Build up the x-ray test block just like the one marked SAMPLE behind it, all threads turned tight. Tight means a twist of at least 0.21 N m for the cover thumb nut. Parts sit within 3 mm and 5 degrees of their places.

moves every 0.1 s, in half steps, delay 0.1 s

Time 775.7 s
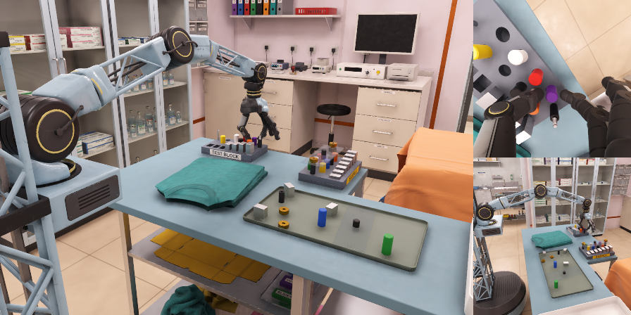C520 R521622637503600502594497534028t500473676i530597675m500525678r470597675e450524547

R500458498i500519488r500516490
R499436482500498500500t500499500i500514490m500501500r500513490e484450490
R498430454500494500500i500510492r500512490e472414480
R498438425500490500500r500509493e466388469
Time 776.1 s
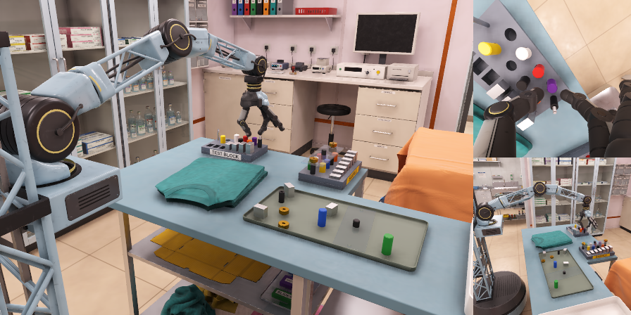C520 R521613635503600502594496535029t500473676i530619662m500525678r470617663e448519546

R496460405500488500500i500504497
R496486393500488500500r500502498
R496500381498488500500
R498498368498486500500r500501499
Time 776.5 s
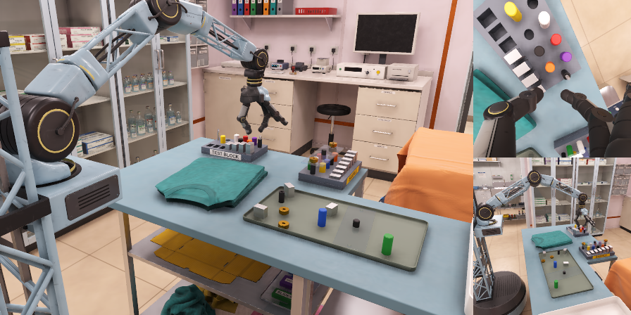C520 R520607616503600503590496543030t500472676i530625657m500526678r470623658e442496539

R499498360498486500500r500505496
R499500358498486500500r500505496
R495500359498486500500r500502498
R497500359498484500500
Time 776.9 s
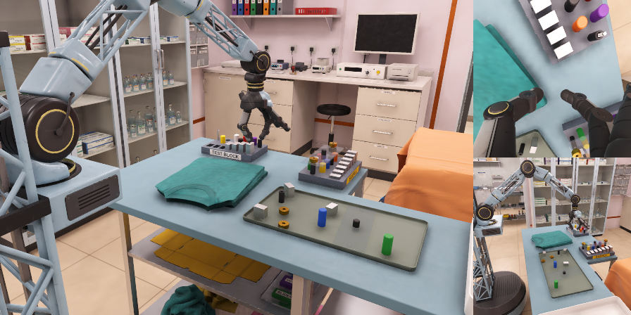C520 R520606588503600503586496551030t500472676i530625657m500526678r470625656e441478525

R497500359498484500500
R499500358498486498500r500502498
R499500358498486500500
R497498361498486500500r500503497e503456433
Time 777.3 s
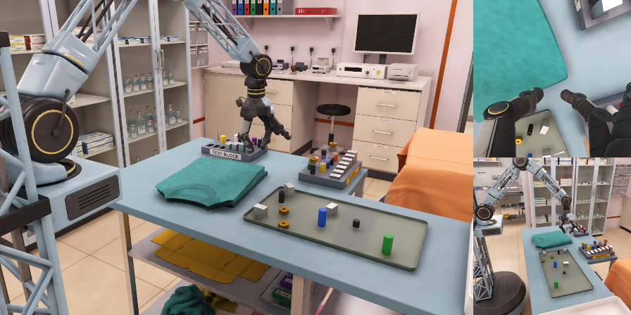C520 R519606559504600504580495560030t500472676i530625657m500526678r470622659e441464510

R499500358498486500500e503460435
R499500360498486500500
R499500358498484500500
R499500358498484500500
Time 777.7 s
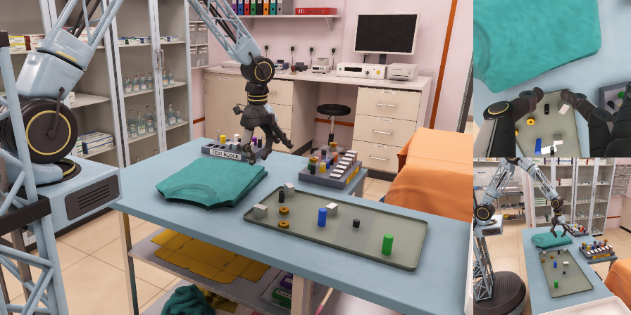C520 R519606531503600504573495568030t500472676i530625657m500526678r470622659e442455496

R497502359498486500500
R497504361498486500500
R499518374498486500500
R501534394498488500500
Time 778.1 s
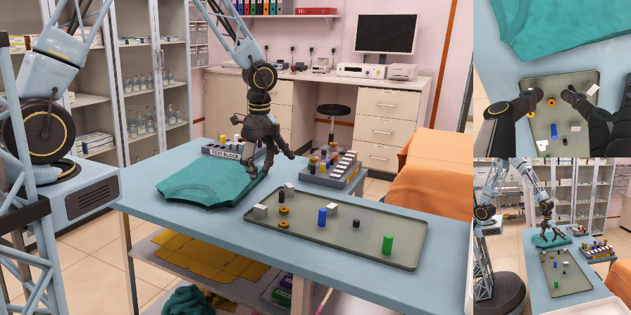C520 R518607502503600504565495576030t500472676i530625657m500526678r470622659e444449480

R498548429498492500500
R498548464498494500500
R500534488
hold
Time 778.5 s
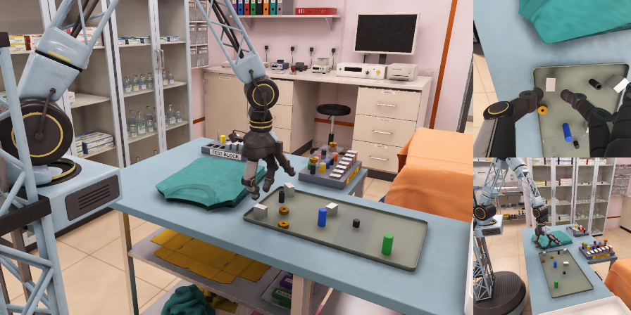C520 R518616489502600504560496580030t500472676i530625657m500526678r470622659e451450474

hold
hold
R500500500
R500506500
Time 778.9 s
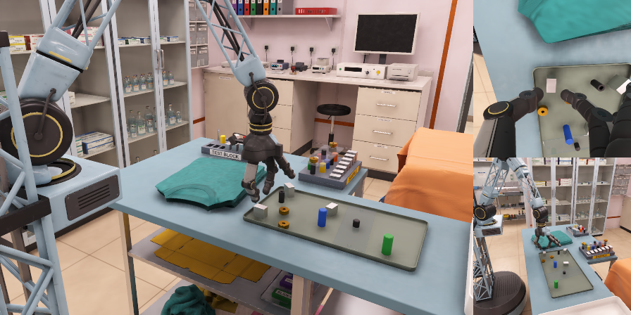C520 R518617489502600504560496580030t500472676i530625657m500526678r470622659e452451474

R500526500498500500500
R498544500
R500550502
R500540500t500503500m500497500r500503497
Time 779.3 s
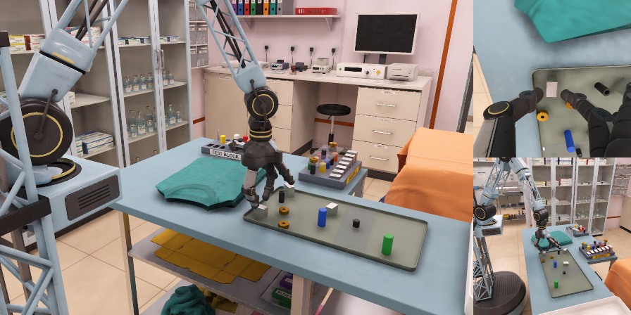C520 R518623489502600503560497580030t500472676i530625657m500526678r470622659e455454476

R500522500t500506500m500495500
R500510500m500495500
Rt500506500m500495500r500503497
Rt500506500m500495500
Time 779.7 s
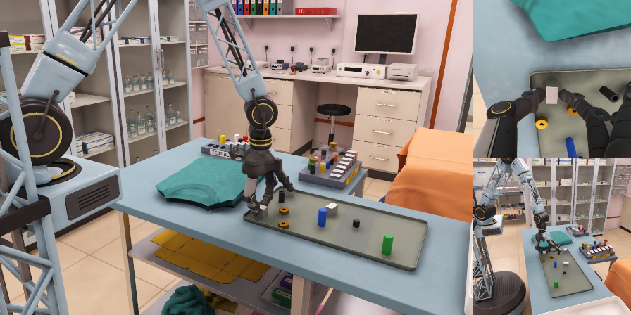C520 R518627489502600503560497580021t500477676i530625657m500521678r470621660e460457477

Rt500502499m500498499
Rt500506497i500498502m500490496r500502499
Rt500511495i500494505m500481492r500498502
R498480500500496500500t500514494i500492507m500478491r500493505
